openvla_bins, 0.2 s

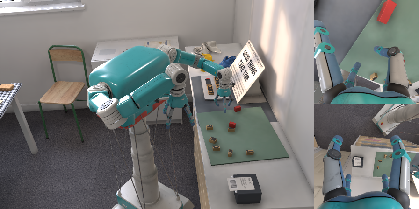R 90 55 1375, 7 81 58, 63 -49 60, 126, tips 0 -73 123, 72 0 123, 0 72 123, -72 0 123. L 414 1 2025, 8 84 53, 99 -3 -10, 49, tips 0 31 123, 96 0 108, 0 -31 123, -90 0 114. Base. Camera 1288, -8 -81 -58

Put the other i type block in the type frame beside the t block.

128 128 128 128 128 128 255 128 128 128 128 128 128 128 128 128 128 128 128 133 153 92 129 130 130 100 128 128 128 128 128 128 128 128 128 128 128 128 128 128 128
